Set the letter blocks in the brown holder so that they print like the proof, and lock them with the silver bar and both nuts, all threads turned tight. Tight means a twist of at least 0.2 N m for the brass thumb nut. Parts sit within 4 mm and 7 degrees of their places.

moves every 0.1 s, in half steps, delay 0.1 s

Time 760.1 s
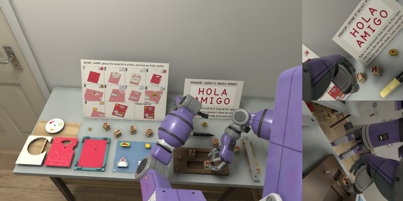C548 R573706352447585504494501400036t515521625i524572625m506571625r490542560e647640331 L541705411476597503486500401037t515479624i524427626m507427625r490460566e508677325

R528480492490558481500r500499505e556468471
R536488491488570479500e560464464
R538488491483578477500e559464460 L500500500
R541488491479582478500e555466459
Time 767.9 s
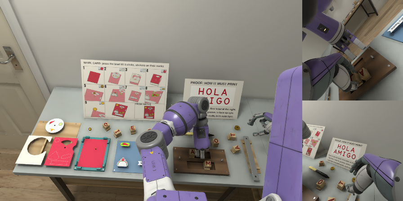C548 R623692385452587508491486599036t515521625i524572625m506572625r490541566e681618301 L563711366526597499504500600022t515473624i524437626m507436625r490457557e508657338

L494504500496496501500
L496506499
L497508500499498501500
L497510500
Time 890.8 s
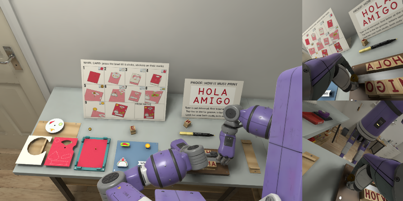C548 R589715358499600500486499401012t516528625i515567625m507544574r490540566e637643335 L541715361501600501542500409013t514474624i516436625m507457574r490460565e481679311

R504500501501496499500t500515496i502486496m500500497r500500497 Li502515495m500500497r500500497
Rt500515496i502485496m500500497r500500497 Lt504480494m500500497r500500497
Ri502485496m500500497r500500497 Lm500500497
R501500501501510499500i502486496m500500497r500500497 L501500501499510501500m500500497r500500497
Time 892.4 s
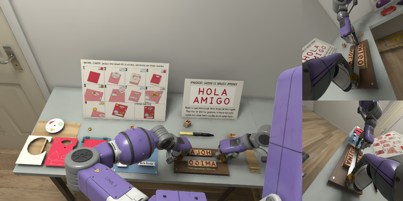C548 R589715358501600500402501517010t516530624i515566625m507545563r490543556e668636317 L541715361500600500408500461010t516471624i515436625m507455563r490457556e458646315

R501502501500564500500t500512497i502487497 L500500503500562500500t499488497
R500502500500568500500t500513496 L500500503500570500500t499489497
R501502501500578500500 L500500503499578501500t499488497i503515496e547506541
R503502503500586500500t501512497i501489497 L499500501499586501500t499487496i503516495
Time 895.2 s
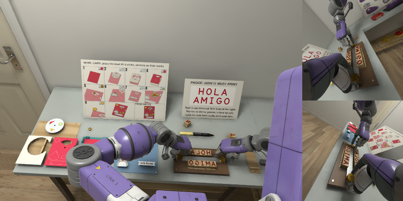C548 R590714359500600500406500533018t515523624i516570625m506543574r490540566e668631318 L541714361500600500403500475017t514475624i515430625m506457573r490460565e459645316

R499500499499416501500 L501502499500416500500e501580452
R499500499500404500500 L499502501501402501500e519594457
R497502500500390500500 L497502503501388501500
R499504501500382500500 L499502504501382501500
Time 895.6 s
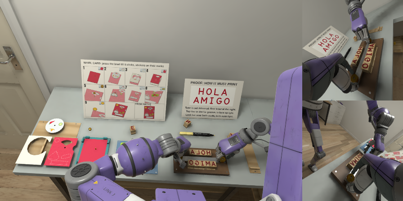C548 R589714359500600500405500469018t515523624i516570625m506543574r490540566e661641322 L541714360500600499437499422017t514475624i515430625m506457574r490460566e459660307

R500506500500380500500i499501500e401506556 L500504503501380501500
R500504500501384499500t500504500i499496500 L500504500501382501500t500496500i500505500
R500502500501384499500 L501502499501384501500t501496500
R501502501500412497500t500504500i500495500e432490527 L503502497500412500500t501500500i500505500
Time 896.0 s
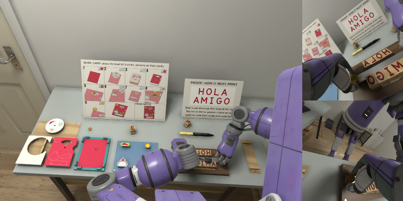C548 R589714359499600500450499414018t515524624i515570625m506543574r490540566e643643333 L541714361501600500505500400017t514476624i515431625m506457574r490460566e474676308

R503500503501458496500t500503500i500496500 L501500499500458503500t502497499i501502499
Rt500504499i501495499 Lt502490498i502507498m500500498r500500498
Rt501510498i502488497m500500498r500500497 Lt502483496i502513496m500500497r500500497
Rt502516495i503481494m500500497 Lt502481495i502516495m500500497r500500497
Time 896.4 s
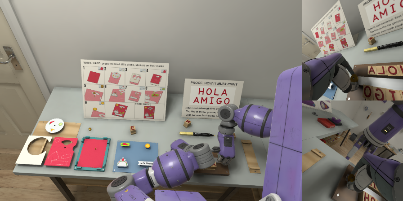C548 R589715358499600500497500400011t515529624i515567626m506543574r490540566e634642336 L541715360500600501553500415013t515474624i516436625m506457573r490460565e486682309

R501500501500530500500t502516495m500500497r500500497 L500502503500530500500t502481494i502517494m500500497r500500497
R501500501500576500500t501516495i503481494m500500497r500500497 L500502503500576500500t502481494m500500497r500500497e421458490
R501500501500610500500i502482494m500500497 L499500501500610500500t502480494m500500497r500500497
R501500501500618500500t502514496i502483495m500500497r500500497e597502454 L499500501499618501500m500500497r500499497
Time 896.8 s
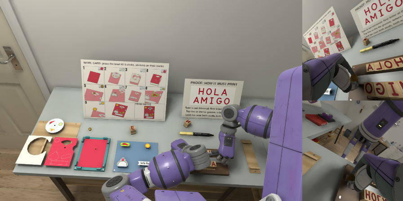C548 R589715358500600500483500401009t515531624i515565625m506543571r490540563e639643334 L541715361500600501539500408011t515473624i516438624m506456570r490460561e479679309

R501500504500620500500t502513496i502484495m500500497r500501497 L500500500499620499500
R501500504501618501500t502512497i502485496m500500497e592490442 L500500500499616499500t500481495i502515495m500500497r500499498
R503500503501610501500t502510497i502486496m500500497r500501498 L497500500499608499500e453424509
R503500503501600501500i502487496r500501498 L499500501500600497500t500483495i503515495m500500497r500499498e471418531
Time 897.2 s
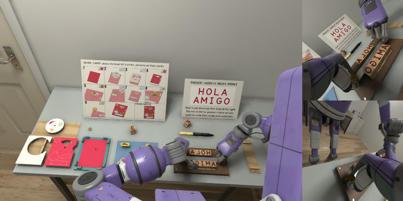C548 R589715358501600500411501454009t515530624i515565625m506543566r490541558e658643324 L541715360499600500450499413010t516472624i515437625m507456566r490459558e461664306

R503502506501590501500t501509498i502488497m500501498e544468468 L497502503500588497500t499486496i502514496m500499498e488420542
R503502506501582501500r500501499 L497500503499578499500t498488496i502512496r500499499e502438542
R503502503501572501500t500510497m500501499r500501499e520462489 L497500503500568500500t498489497
R503502500501564501500 L499500504500564500500t498490497i502512496
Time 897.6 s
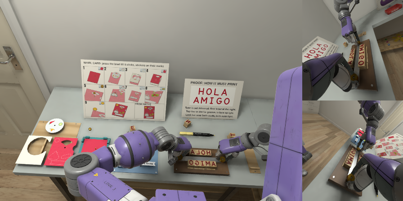C548 R589715359501600500402501518010t516530624i516565625m506544563r490542556e668637318 L541715360500600500408500461010t517471624i515436625m507456563r490458556e458649313

R503502500500560500500 L499500504499560499500t498489497i502514496
R501502501499568501500 L499500504499568499500t498488496i503516495
R501502501500576500500 L499500501500576500500t498487496i503517495
R503502503500584500500 L499500501500584500500e553504546
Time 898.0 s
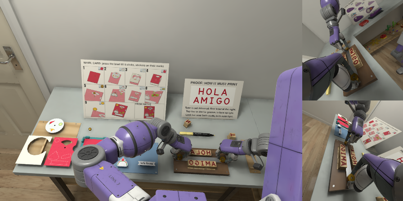C548 R589715358500600499419501559010t515530624i516565625m506545563r490543556e670637314 L541715361500600500400500505010t517470624i515436625m507455563r490457556e463649319

R503502503501596499500 L500500503499594501500
R503502503501610499500e459564515 L500502503500608503500i502516495
R503500503503616500500 L500502503501616501500t498488497
R501500501501620499500e419562539 L499500501500622500500t498489497e597490554
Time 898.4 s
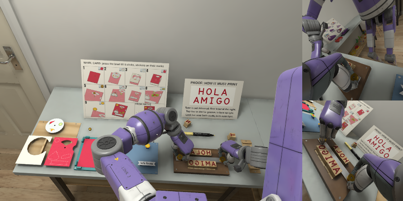C548 R589715358500600499474501597010t516529624i516564625m506545563r490543556e667650313 L541715361500600500425500566010t516470623i515435625m507455563r490457556e476650329

R501500501500622500500t501511498i501491498 L500500503500622503500
R501500501499616499500t501509498i500493498e402556534 L499500504500618503500t499491497i502513496
R500500500500582497500t501505499i500498499 L500500503501584501500t500496499i501506499
R500500500500542497500t501501500i500501500 L500500503500544500500t501500500i501500500
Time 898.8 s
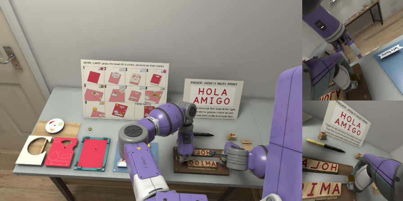C548 R589715358498600500556501583012t515527624i516563625m506545563r490543556e649663320 L541715360501600500501500600010t514470623i515435625m507455563r490457556e494648338

Rt501500499i501502500 L500500503500512500500t501502500i500499500
R501500501499494499500t501499499i500502500 L500500503500494503500t500502500i500499500
R500500503500454500500t501499499i500503500 L500498500501456501500t500503500i500499499
R500498503500412500500t501498500i500503500e575452483 L500498500500412500500t500503500e445504481
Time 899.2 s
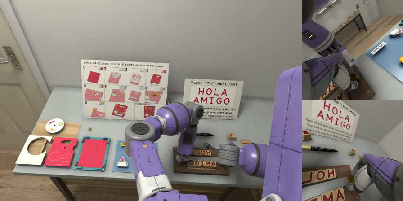C548 R589715358500600500570500571014t514525624i516564625m506545563r490543556e645665321 L541715361501600500519500598013t515471623i515432626m507455563r490457556e497648339

R501496499500386500500 L500496500499386499500
R500494497500378500500e597432462 L501494501499380499500
R500498497500378500500 L500496500500380500500
R501498499499378501500t500501500i500501500m500499505r500498504 L499498501500380500500e404498440
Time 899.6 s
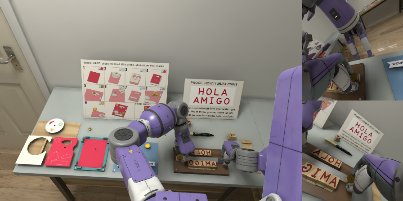C548 R589714359500600500515500599018t516523624i516568625m506545563r490543556e661655316 L541714361500600500458500591016t515474623i515431625m507455563r490457556e483650333

R500498497499388501500i499502500m500498507r500497506 L499498501500390497500m500500501r500500501
R500498500500400503500m500499507r500498507e521432502 L499500499500402497500m500500502r500501502
R500498500500408503500t499500500m500500506r500500506e501420524 L499500499500410497500m500501503r500501502
R500496503500426503500m500501504r500500504 L501500499500426497500t500501501i500499501m500501505r500501504
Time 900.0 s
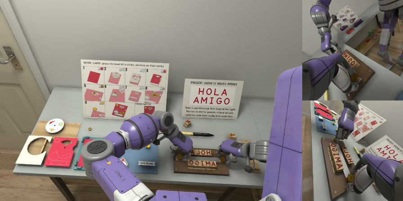C548 R589714358501600500431501572017t516524624i515570625m506543569r490540562e671641313 L541714361499600500403499522016t515474623i515431625m507455564r490458557e466649322

R500498503500440503500m500500502 L501498499501440499500m500500506r500501505
R501500504500444500500m500500502r500500501 L501498499501444499500m500500506r500501506e478508471
R500500503500444500500e490524507 L501500499499444499500t501501500m500500505r500501505e484526466
R499500501500432500500e489566497 L500502497499432499500e492550457
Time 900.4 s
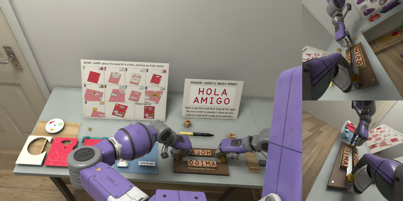C548 R590714359501600500405500532018t515524624i515570625m506543573r490540565e668630318 L541713361500600501403500475018t514475624i515430626m507456570r490459563e459648315

R500500497499414501500m500501500e474574505 L500502500500416500500e502574448
R499500499499402501500 L499502501501402501500m499500501r500500501e516584454
R497500500500390500500 L499502501500388500500
R499502501501382501500 L499502501500382500500m500500501
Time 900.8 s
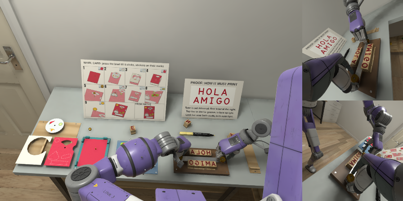C548 R589714359500600500403500476018t515524624i515570625m506543574r490540566e663642321 L541714361500600499432499427018t515476624i515430626m506457573r490460566e459661306

R500506500500378500500e404504559 L500504503501380501500
R500506500501380499500t500503500i500496500 L501506501501380501500t500496500i500506499
R500502500503384497500t500504500 L501504499501382501500i500506500
R501500501501404496500i500496500e424488531 L501500499500402503500t500496499i500504499e601548519
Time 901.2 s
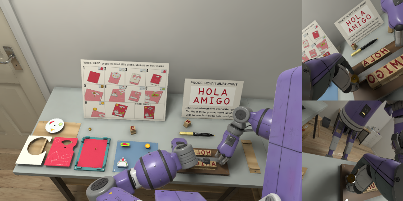C548 R589715359499600500445499416018t515524624i515570625m506544574r490540566e644645332 L541714361501600500499500400018t515476624i515430626m506457574r490460566e474678305

R503500503501444496500t500503500i500496500 L503500497500444503500t501490498i501508498m500500498r500500498
Rt500501500i500498500 Lt502484495i502514495m500500497r500500497
Rt501507498i502490497m500500499r500500499 Lt503481495i502515495m500500497r500500497
Rt501514496i502483495m500500497r500500497 L501500501499500501500m500500497r500500497
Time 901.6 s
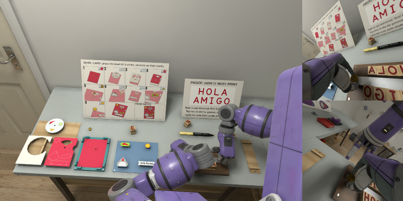C548 R589714359499600500497500400013t515528624i515567626m506544574r490540566e634643336 L541715361501600501552500415012t514474624i516437625m507457573r490460565e487684307

R501502501500500500500t501515496i502483495 Lt502489498i501509498m500500497r500500497
Rt502516495i503482494m500500497r500500497 Lt502492499i501505499m500500497r500500497
Ri503482494m500500497r500500497 Lm500500497r500500497
R501500501501518499500t501514496i503483495m500500497 L500502503500518500500t502492499m500500497r500499497
